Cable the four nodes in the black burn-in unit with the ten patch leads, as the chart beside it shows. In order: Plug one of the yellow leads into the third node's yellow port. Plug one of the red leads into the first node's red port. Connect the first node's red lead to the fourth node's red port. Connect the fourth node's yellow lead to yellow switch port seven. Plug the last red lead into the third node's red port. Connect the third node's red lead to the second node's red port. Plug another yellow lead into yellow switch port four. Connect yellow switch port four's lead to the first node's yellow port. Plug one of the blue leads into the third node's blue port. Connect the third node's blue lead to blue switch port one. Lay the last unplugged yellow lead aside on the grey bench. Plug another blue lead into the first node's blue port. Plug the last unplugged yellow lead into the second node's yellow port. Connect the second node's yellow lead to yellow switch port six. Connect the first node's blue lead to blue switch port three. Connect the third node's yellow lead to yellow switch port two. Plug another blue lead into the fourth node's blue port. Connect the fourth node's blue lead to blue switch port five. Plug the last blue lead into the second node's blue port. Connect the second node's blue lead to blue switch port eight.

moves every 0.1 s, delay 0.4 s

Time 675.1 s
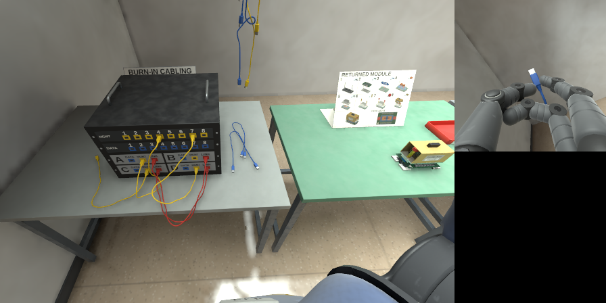C546 R513382467491501600584554507000t500500669i515526678m485476620e591447329 E486546

R498485498
R499490498
R499495498
R499497498
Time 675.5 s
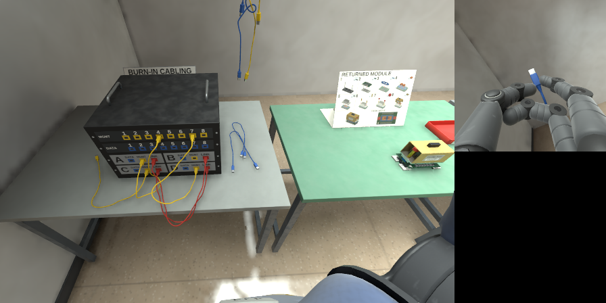C546 R513374467492498600584554508000t500500669i515526678m485476620e585445328 E486546

hold
hold
hold
B500501500
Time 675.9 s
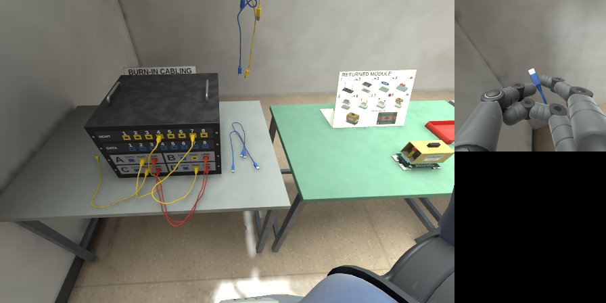C546 R514371468492498600584554508000t500500669i515526678m485476620e582444327 E486546

B499506500
B497513500
B495520501
B494528501
